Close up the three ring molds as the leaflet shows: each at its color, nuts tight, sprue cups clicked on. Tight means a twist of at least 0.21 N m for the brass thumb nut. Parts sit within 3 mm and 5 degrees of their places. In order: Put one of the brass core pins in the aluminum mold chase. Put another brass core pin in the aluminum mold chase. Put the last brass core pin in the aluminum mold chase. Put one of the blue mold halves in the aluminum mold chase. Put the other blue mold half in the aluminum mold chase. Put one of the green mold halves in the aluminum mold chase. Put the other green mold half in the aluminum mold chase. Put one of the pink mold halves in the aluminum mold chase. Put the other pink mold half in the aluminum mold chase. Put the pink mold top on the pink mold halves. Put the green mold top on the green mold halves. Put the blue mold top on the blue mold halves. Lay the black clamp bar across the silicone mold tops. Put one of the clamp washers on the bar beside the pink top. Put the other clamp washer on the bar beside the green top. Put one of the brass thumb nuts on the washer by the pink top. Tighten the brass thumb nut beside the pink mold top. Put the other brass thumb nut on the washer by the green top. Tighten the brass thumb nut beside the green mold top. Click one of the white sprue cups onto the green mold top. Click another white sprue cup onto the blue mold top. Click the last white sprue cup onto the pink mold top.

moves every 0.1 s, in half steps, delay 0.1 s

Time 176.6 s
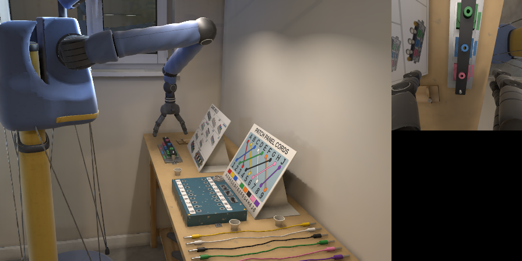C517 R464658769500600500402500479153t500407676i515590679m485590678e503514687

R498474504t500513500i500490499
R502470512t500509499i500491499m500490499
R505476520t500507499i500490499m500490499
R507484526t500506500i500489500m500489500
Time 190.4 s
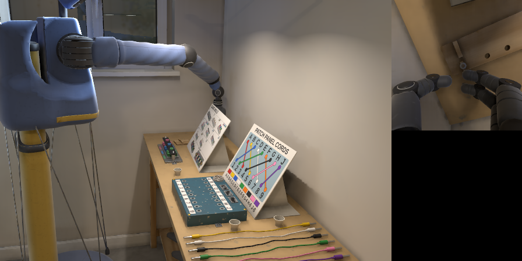C517 R536674828499600500401499515018t500479659i515520660m485519660e483546740

hold
hold
hold
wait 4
R490500494500496500500
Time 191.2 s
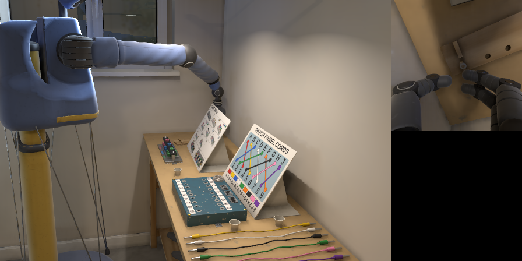C517 R536675828500600500401500515018t500479659i515520660m485519660e483546740

R486504490500492500500
R484508486500486500500
R480512487500484500500
R482514487500482500500
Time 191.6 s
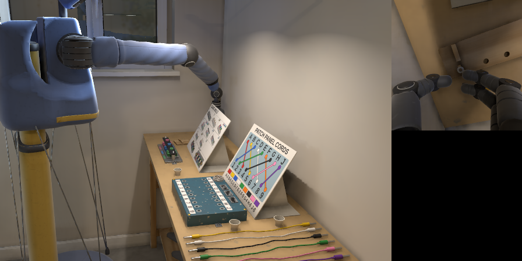C517 R534676826500600500400500509018t500479659i515520660m485519660e485545737

R486516490500482500500
R492516496500486500500
R494512500500492500500e492526512
R496506500e494526510
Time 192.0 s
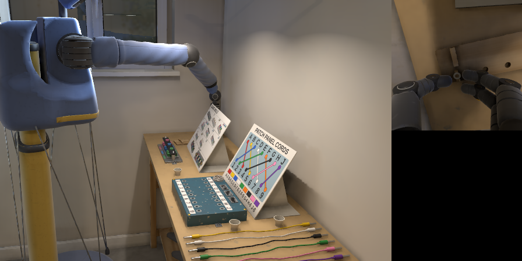C517 R532680824500600500400500496018t500479659i515520660m485519660e486545735

hold
hold
Rt500505500i500496500m500496500
Rt500506500i500495500m500495500
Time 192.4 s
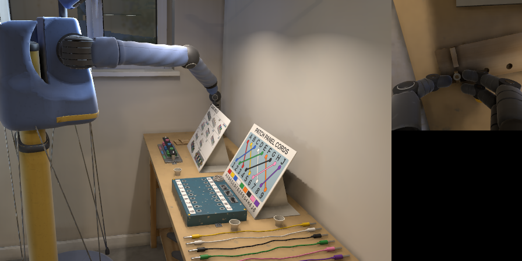C517 R532681824500600500400500495018t500479659i515520660m485519660e486547735

Rm500495500
Rt500504500i500495500m500495500
Rt500503500i500495500m500495500
Rt500503500i500495500m500495500
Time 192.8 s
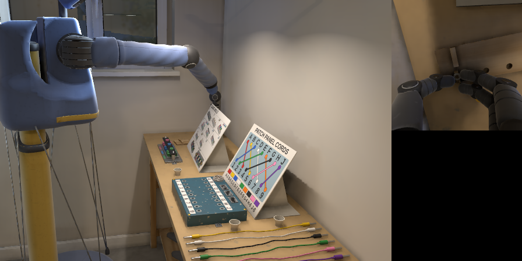C517 R532681824500600500400500495007t500485659i515515660m485514660e486547735

Rt500499500i500500501m500495500
Rt500500499i500499499m500498499
Rt500501498i500499499
Ri500498499
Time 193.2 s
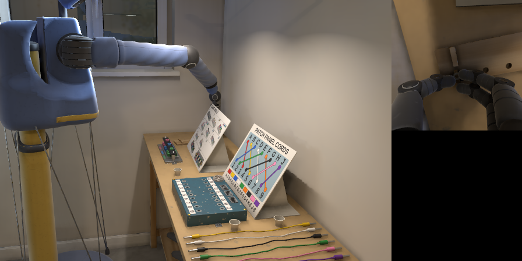C517 R532681824500600500400500495003t500486659i515512660m485510660e486547735

hold
Rt500501500m500499499
hold
hold
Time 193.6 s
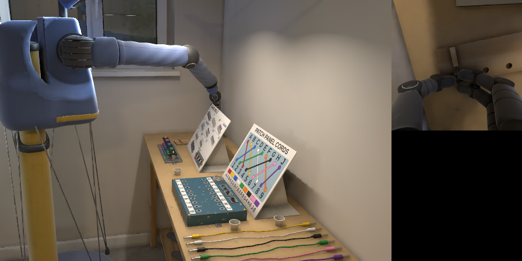C517 R532681824500600500400500495002t500487658i515512660m485510660e486547735

R496494500
R496490500t500502500
R498486500
R498484500t500501500
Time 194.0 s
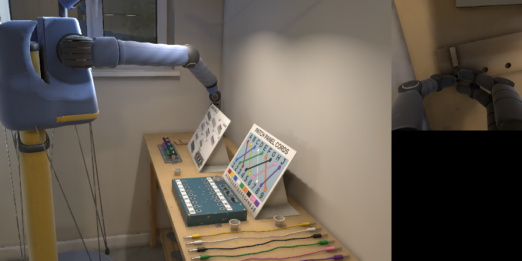C517 R532680824500600500400500495001t500487658i515512660m485510659e486546735

R496488500t500501499m500499500
hold
hold
hold
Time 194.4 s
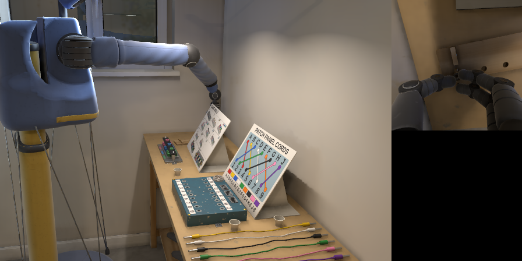C517 R532678824500600500400500495000t500487658i515512660m485509659e487545734

R496486500
R496474500
R492466496
R486466492
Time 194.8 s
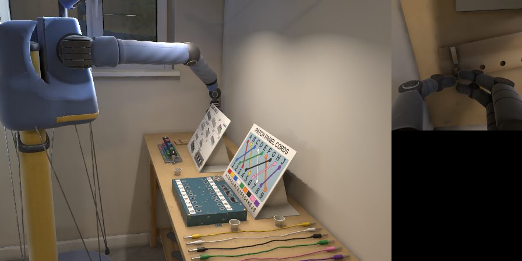C517 R532676825500600500400500495000t500487658i515512660m485509659e487543734

R474468485
R457474479
R437476470
R423474462
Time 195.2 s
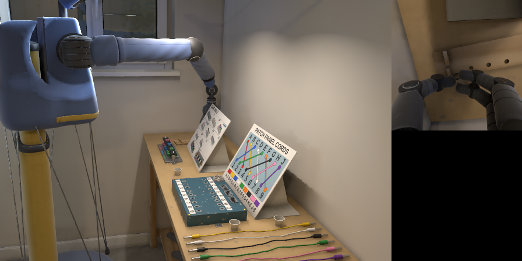C517 R525669821500600501400500495000t500487658i515512660m485509659e491537727

R411470456e523468451
R407472453498498502500
R409470451t500502499i500498499
R410472446
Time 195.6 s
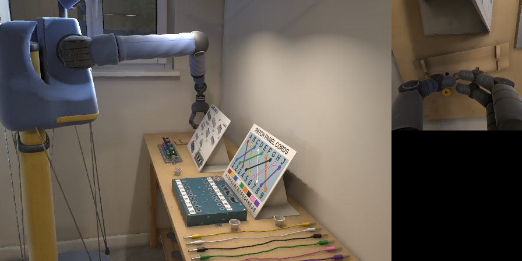C517 R506663811501600501400501495000t500487658i515512660m485509659e496529715

R418474438i500497499m500499500
R424474430t500502499e517478448
R432478420498498502500
R444480416
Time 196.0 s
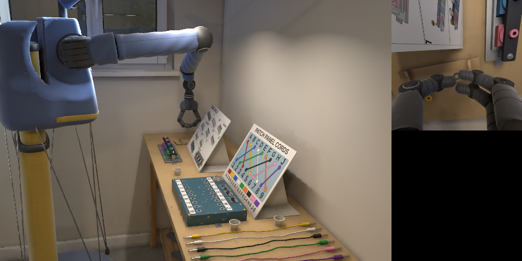C517 R489658797501600501400501494000t500488658i515512660m485508659e501523703

R455484405t500503499
R465488401
R471496399e516490418
R475502397498498502500
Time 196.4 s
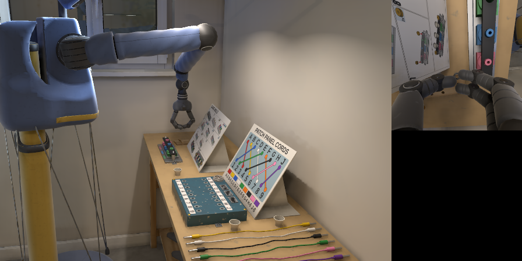C517 R481655780501600501400501494000t500488658i515512660m485508659e505520686

R477506397
R477510399
R479514401t500502499
R481518398e504510414
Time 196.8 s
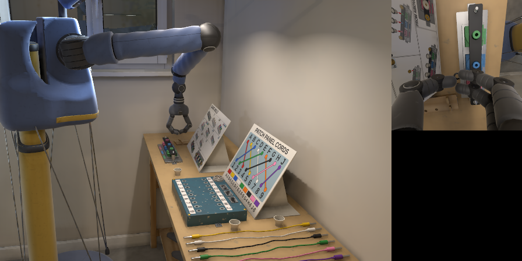C517 R476657755500600501400500493000t500488658i515512660m485508659e507520668

R481518398t500501499e501510408
R481518402e498516412
R481518410498498500500e496516418
R484514426e496512426
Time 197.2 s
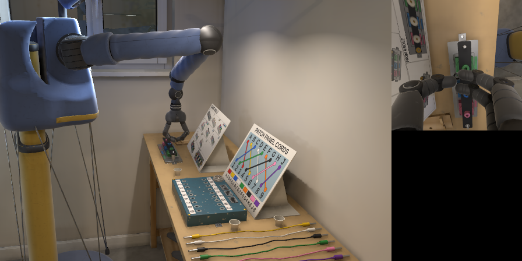C517 R473661735500600500400500493000t500488658i515512660m485508659e507522648

R488512442e494514442
R489512456e495514456
R491516472e497514470
R496514486e499510480
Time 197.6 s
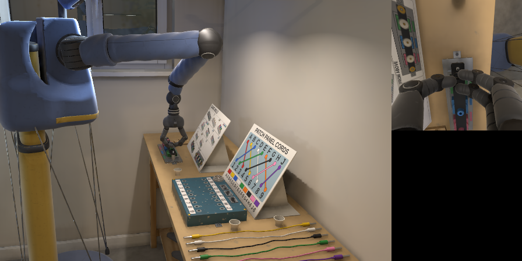C517 R470665721500600500400500492000t500488658i515511660m485508659e506525636

R498510494
R496506498
R496502500500500500500
hold
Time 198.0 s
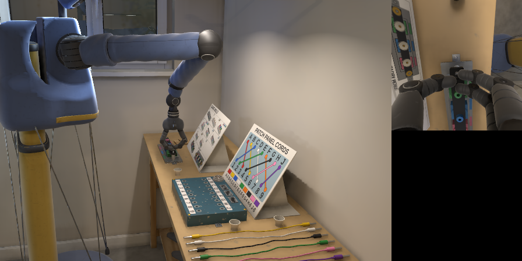C517 R470667720500600500400500492000t500488658i515511660m485508659e506526635

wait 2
R498498502
hold
R498498504
hold
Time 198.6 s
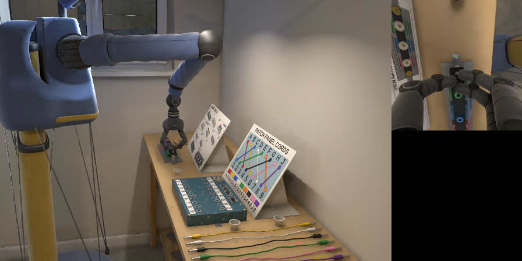C517 R470668720500600500400500492000t500488658i515511660m485508659e506527635

R498498502
hold
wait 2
R498502502
R498504502
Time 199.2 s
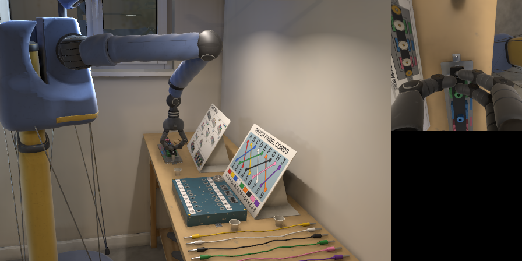C517 R470668720500600500400500492000t500488658i515511660m485508659e506527635

R496504500
R496502500
R498502500
R498502502
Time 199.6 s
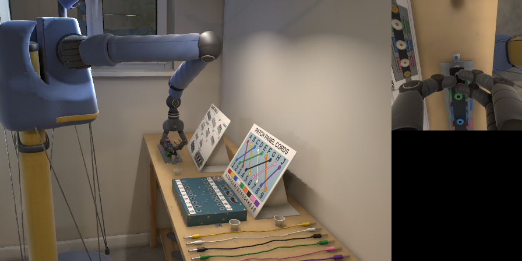C517 R470669720500600500400500492000t500488658i515511660m485508659e506528636

R498504502
R498496500
hold
R498496502
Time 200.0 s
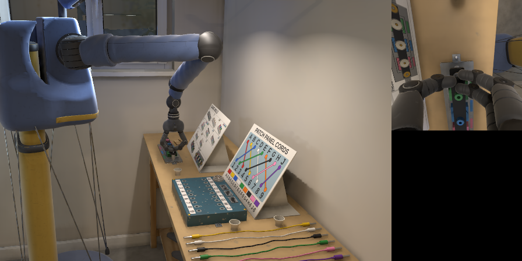C517 R470669720500600500400500492000t500488658i515511660m485508659e506528635

hold
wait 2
R496500502i500498499
R496502502t500499500i500500499m500503501
R498502500t500496500i500504500m500507501
